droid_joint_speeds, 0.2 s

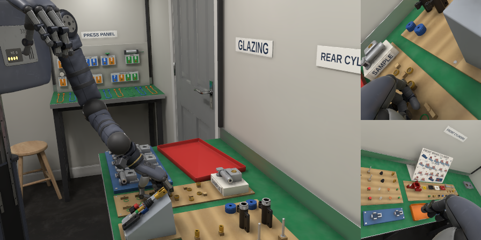R joints 98 59 -66 126 78 -97 63, 460 -217 511, 0 0 -100, 100 0 0, 96, tips 15 -12 123, 21 106 124, 4 106 125, -13 107 122, -28 104 102. L joints 12 12 -42 85 -20 -73 73, 497 124 2, 2 1 -100, -89 -45 -2, 18, tips 17 -23 106, 17 -67 107, 6 -43 74, -10 -40 66, -21 -39 60. Torso joints 875. Base. Camera 1046 -774 566, -43 86 -27, 90 44 -3

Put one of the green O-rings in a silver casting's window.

[0.00, 0.00, 0.00, 0.00, 0.00, 0.00, 0.00, 0.00, 0.000, 0.000, 0.000, 0.000, 0.000, 0.000, 0.000, 0.000, 0.000, 0.000, 0.000, 0.000, 0.000, 0.000, 0.000, -0.01, -0.01, 0.00, -0.08, -0.04, 0.08, 0.05, 0.89, 0.005, -0.019, 0.003, 0.006, 0.014, 0.004, 0.000, 0.000, 0.011, 0.000, 0.000, 0.000, -0.006, 0.000, 0.005, 0.000, 0.000, 0.000, 0.00]
